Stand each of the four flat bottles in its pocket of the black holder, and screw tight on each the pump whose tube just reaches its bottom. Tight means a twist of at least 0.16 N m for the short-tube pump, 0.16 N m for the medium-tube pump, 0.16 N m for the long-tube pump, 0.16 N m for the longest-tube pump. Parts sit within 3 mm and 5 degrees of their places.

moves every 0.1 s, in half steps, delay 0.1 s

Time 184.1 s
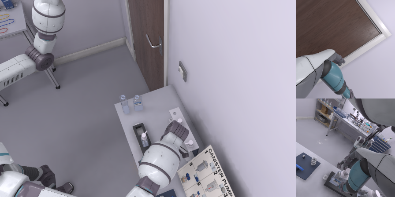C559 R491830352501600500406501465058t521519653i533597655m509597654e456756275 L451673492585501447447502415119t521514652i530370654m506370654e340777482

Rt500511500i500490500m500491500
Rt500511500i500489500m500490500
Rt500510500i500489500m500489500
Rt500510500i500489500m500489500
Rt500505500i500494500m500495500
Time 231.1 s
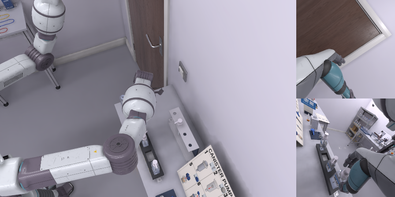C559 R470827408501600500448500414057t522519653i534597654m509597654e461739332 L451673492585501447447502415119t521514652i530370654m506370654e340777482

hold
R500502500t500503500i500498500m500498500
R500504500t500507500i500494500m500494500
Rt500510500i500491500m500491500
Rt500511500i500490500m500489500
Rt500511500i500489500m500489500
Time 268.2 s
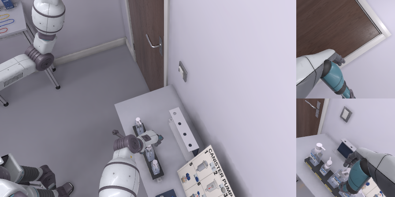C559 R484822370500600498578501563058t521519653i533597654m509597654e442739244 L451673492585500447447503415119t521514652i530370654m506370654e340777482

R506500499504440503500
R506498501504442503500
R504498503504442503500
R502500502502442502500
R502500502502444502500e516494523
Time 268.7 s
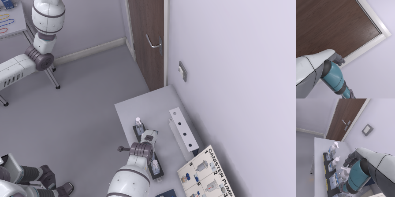C559 R484822369500600499532501595058t521519653i533597654m509597654e441739241 L451673492585501447447502415119t521514652i530370654m506370654e340777482

R502500502502444502500
R504498503502438502500e525494539
R502498502502430502500
R502498502499424504500
R499502504499414504500e543502577
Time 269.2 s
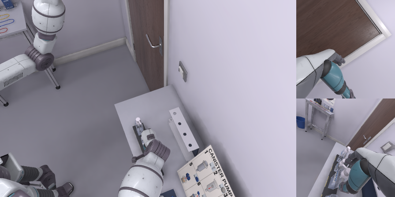C559 R485822370501600500476500597058t521519653i533597654m509597654e445738249 L451673492585501447448502415119t521514652i530370654m506370654e340777482

R501500506499402504500
R501500506498394502500
R499500506498392502500e544502612
R497500506498392502500
R497498504498392502500e531494607
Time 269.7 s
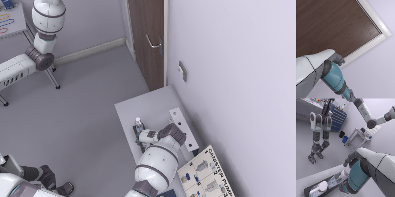C559 R484822370501600501410500543058t521519653i533597654m509597654e456740271 L451673492585501448448502415119t521514652i530370654m506370654e340777482

R495500503496392501500
R497498504496394501500e518488587
R496502501496408499500
R498500502496426499500
R498496500496448499500
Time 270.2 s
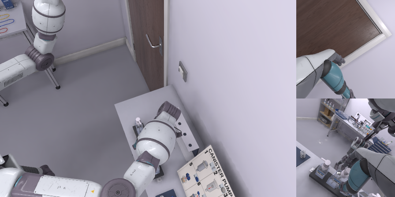C559 R483823371500600502412501452058t521519653i533597654m509597654e461738292 L451674493585501447447502415119t521514652i530370654m506370654e340778482

R498498500496468499500e502490521
R498500500498486500500
R500500502498496500500
hold
hold
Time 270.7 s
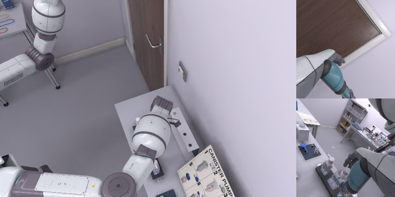C559 R483822371500600500429500430058t521519653i534597654m509597654e462737296 L451673492585501447447502415119t521514652i530370654m506370654e340777482

hold
hold
hold
R498498498
hold
hold
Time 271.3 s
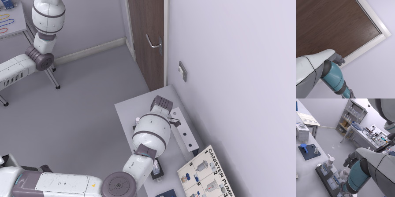C559 R483822371500600500429500430058t521519653i533597654m509597654e462737296 L451673492585501447447502415119t521514652i530370654m506370654e340777482

hold
R500500500500500498500t500506500i500498500m500498500
R500502500502500498500t500509500i500494500m500495500
Rt500511500i500491500m501491500
Rt500511500i500489500m501490501
Rt500511500i500489500m500489500
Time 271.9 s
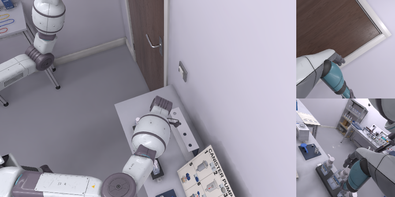C559 R483822371501600501429501430045t521527653i534592654m509592654e462737295 L451673492585501447447502415119t521514652i530370654m506370654e340777482

Rt500510500i500489500m500489500
Rt500510500i500489500m500489500
Rt500500499i500498500m500499500
R500500500500508500500t502512496i499495498m499497498
R500500500500518500500t503526490i498489495m499492495
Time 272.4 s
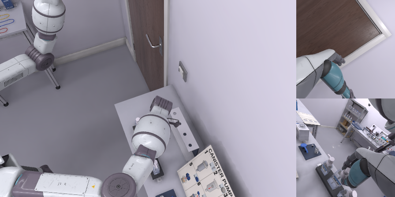C559 R483822371501600501429501430021t521537654i534579655m509577655e462737295 L451673492585501447447502415119t521514652i530370654m506370654e340777482

R500500500500542500500t505534486i497484494m499487493
R502500498500566500500i497482494e495506471
R503502496500586500500t506531488i497480494m499487495
R502500498502600500500e486506434
R503500496502606500500
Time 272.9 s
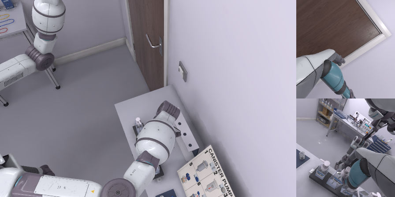C559 R483822371501600500405501469016t520542652i534581654m508576652e461738290 L451673492585501447447502415119t521514652i530370654m506370654e340777482

R505498497502608500500i497480493e475504406
R501502496502608500500
R501500496504608499500e461500391
R501498496504608499500
R501498494504606499500
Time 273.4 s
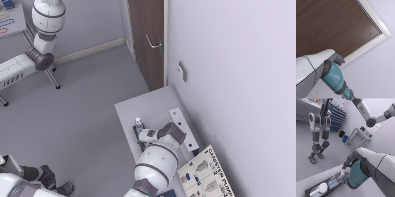C559 R484822370501600498421502561016t520541652i533580655m508575653e454739266 L451674492585501447447502415119t521514652i530370654m506370654e340777482

R499500496504592499500
R498498498504578499500e462492432
R498500498502570498500
R498500498502566498500
R498500498502562498500
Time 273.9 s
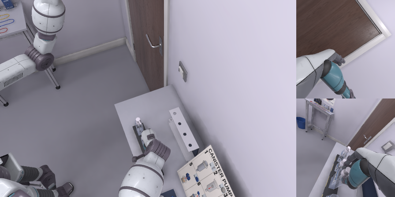C559 R484822370500600499489501599016t520541652i533580655m508575653e444738247 L451673492585501447447502415119t521514652i530370654m506370654e340777482

R498500498502558498500
R496500499500556498500
R496500499500558498500
R498500500500558498500
R498500500498558498500
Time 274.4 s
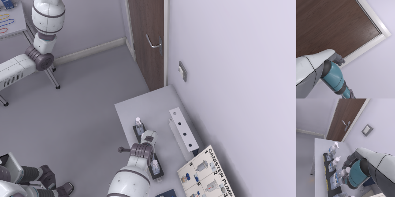C559 R484822369500600500542500591015t520541652i533580655m508574653e440739240 L451673492585501447447502415119t521514652i530370654m506370654e340777482

R498500500498562498500
R498500502498568498500
R498500502498572498500
R498500502498580498500e535494553
R498500502498592500500
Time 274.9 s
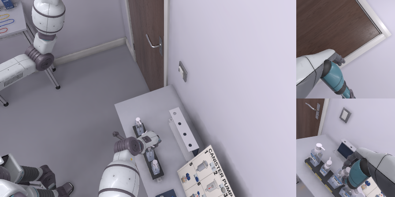C559 R483822369500600501585500552015t520541652i533580655m508574653e442740244 L451673492585501447447502415119t521514652i530370654m506370654e340777482

R497500504498602500500
R497502504496606499500e556498612
R497500504494600499500t510531488i497480493
R498500502494586499500
R498500502496570501500t515531488e528504579
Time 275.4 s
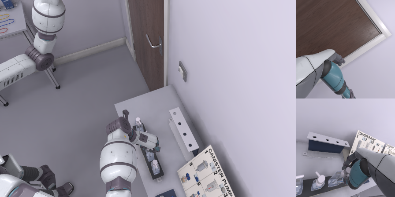C559 R483822370501600503594500467014t514542651i534578654m508575653e454739266 L451673492585501448448502415119t521514652i530370654m506370654e340777482

R498500502496556501500
R496500499496538501500t518530488
R496500499496520501500t520530488m500485493
hold
Rt522530488
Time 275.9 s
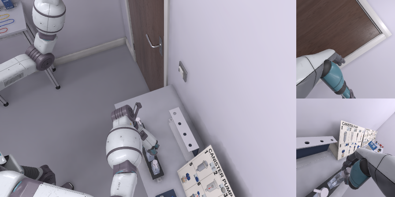C559 R483823370501600501573500432013t511543651i536576654m508577653e458741278 L452674492585501447447502415119t521514652i530370654m506370654e340777482

hold
R500498500500500500500t514523492i496484495m500495498
R502498500500484500500t504508498i498494498m500501500
R502498500500468500500t498500500i500499500m500503501
R500498498500466500500t498499500i500499500m500503501
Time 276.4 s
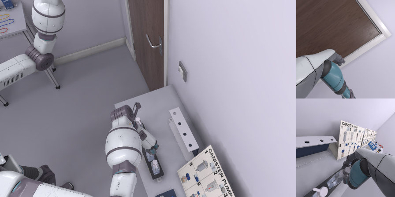C559 R483822370501600501576500435012t516543651i536579655m508570651e458741277 L451673492585501447447502415119t521514652i530370654m506370654e340777482

R499498496500472500500i500499500m500503501
R498498498500478500500t500499499i499500499e492492480
R500498500500486500500t500498499i499502499m500504500
R500492500t502491500i499506499m501510501
R500484500t505486502i499511500m501514502
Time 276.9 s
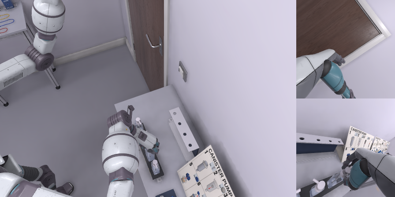C559 R483822370501600501589499454018t514540651i536581654m508575652e456739271 L451673492585500447447503415119t521514652i530370654m506370654e340777482

R500456500t506486502i499511500m501515502
R498430500500496502500t504488502i499511501m500513502
R487410495493486503500t502489501i499510501m500512501e493466482
R469400490485474505500t501489500i499511500m500512500e493460484
R448402486474458507500t501489500i500511500m500512500e493462484
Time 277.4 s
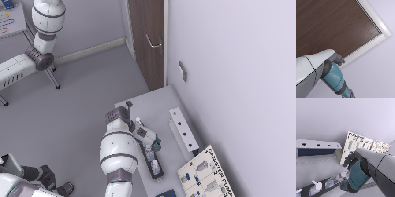C559 R482808369500600499591500459055t520521654i534597655m509596654e455735268 L451673492585501447447502415119t521514652i530370654m506370654e340777482

R434418484468446508500t501490500i500509500m500510500e492466486
R438440484470454507500i500504500m500505500
R454456485479468504500
R475478491
hold
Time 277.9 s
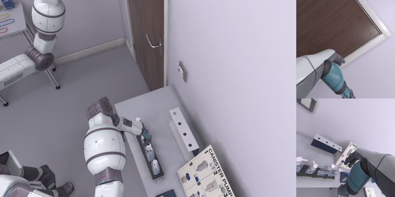C559 R467788365500597477600499495079t521508654i534608655m509608654e453727265 L451673492585500447447502415119t521514652i530370654m506370654e340777482

hold
R502500500
hold
hold
hold
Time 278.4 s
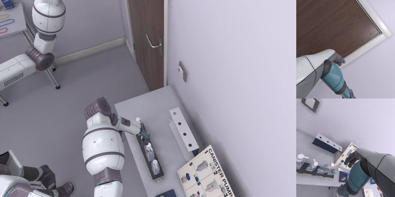C559 R466788364500597475600499497080t521508654i534608655m509608654e453727264 L451673492585501447447502415119t521514652i530370654m506370654e340777482

hold
hold
hold
R500500500500498500500
hold
hold
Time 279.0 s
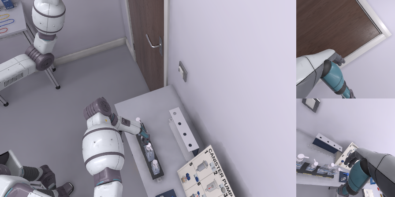C559 R466788364500597475600500497080t521508654i534608655m509608654e453727264 L451673492585501447447502415119t521514652i530370654m506370654e340777482

hold
hold
hold
hold
hold
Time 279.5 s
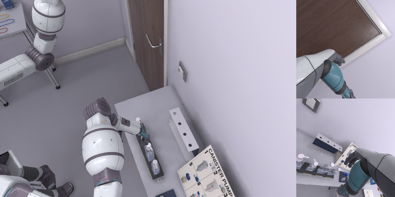C559 R466787364500597475600499497080t521508654i534608655m509608654e453727264 L451673492585501447447502415119t521514652i530370654m506370654e340777482

done
